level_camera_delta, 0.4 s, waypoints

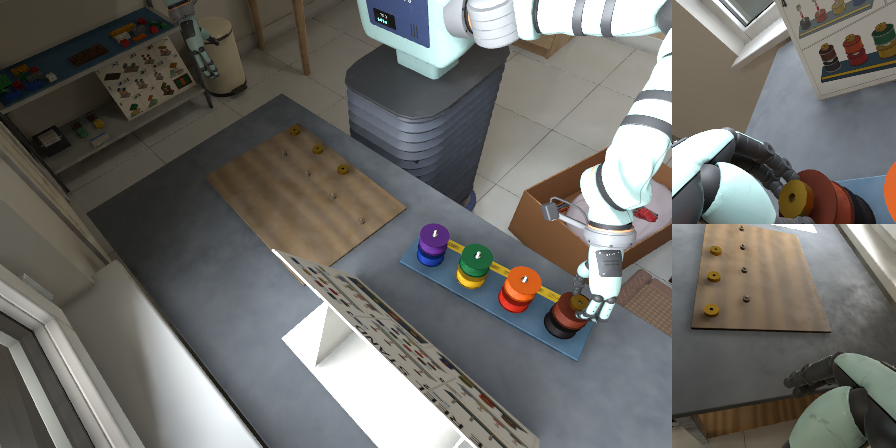R -363 599 1019, 30 89 33, 2 34 -94, 81, tips 13 -10 103, 18 89 104, 3 90 105. L 358 654 312, 0 100 1, 0 -1 100, 25, tips 12 -21 104, 20 -59 105, 5 -57 105. Base. Camera 1500, -6 80 60, 100 7 0

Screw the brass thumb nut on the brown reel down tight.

R500500500t500500500i500500500m500500500 L500499499499405499507t500504500i500496500m500496500 B500500500
